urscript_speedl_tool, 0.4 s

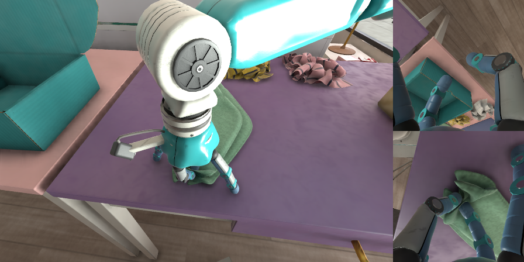R -8 271 167, 3 100 4, 42 -5 91, 0, tips 0 -4 124, 76 0 122, 0 9 123, -78 0 121. L -312 -16 18, -1 100 1, -2 1 -100, 30, tips 0 22 123, 95 0 110, 0 -21 123, -93 0 111. Base. Head -18 45. Camera 1085, 0 71 71, 100 0 0

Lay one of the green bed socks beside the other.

speedl(in_tool([-0.002, 0.009, -0.026, 0.00, 0.00, 0.00]), a=5) # right
rq_move(255) # right
set_thumb([0.000, 0.000, 0.000]) # right
set_index([0.000, 0.000, 0.000]) # right
set_middle([0.000, 0.000, 0.000]) # right
set_ring([0.000, 0.000, 0.000]) # right
speedl(in_tool([0.000, 0.000, 0.000, 0.00, 0.00, 0.00]), a=5) # left
rq_move(195) # left
set_thumb([0.000, 0.000, 0.000]) # left
set_index([0.000, 0.000, 0.000]) # left
set_middle([0.000, 0.000, 0.000]) # left
set_ring([0.000, 0.000, 0.000]) # left
set_base([0.000, 0.000, 0.000])
set_head([0.00, 0.00])
